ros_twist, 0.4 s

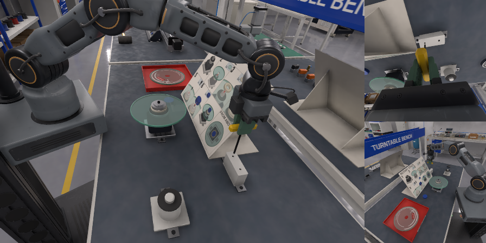R 442 -463 177, 0 0 -100, -40 -92 0, 17. Base. Camera 51 -678 511, 50 60 -63, 80 -60 6

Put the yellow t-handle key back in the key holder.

twist: {linear: {x: -0.001, y: -0.001, z: -0.011}, angular: {x: 0.00, y: 0.00, z: 0.00}}
gripper: {position: 0.000}
cmd_vel: {linear: {x: 0.000, y: 0.000}, angular: {z: 0.000}}
